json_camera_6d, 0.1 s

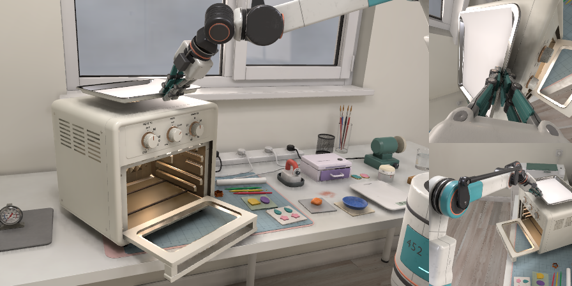R -121 -142 1069, -53 55 65, 52 81 -26, 8. Camera 614, 4 -95 -30
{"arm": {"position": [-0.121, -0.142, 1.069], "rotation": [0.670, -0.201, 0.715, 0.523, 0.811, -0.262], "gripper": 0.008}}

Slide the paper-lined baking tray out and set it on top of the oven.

{"arm": {"position": [-0.132, -0.132, 1.082], "rotation": [0.670, -0.198, 0.716, 0.527, 0.806, -0.269], "gripper": 0.000}}
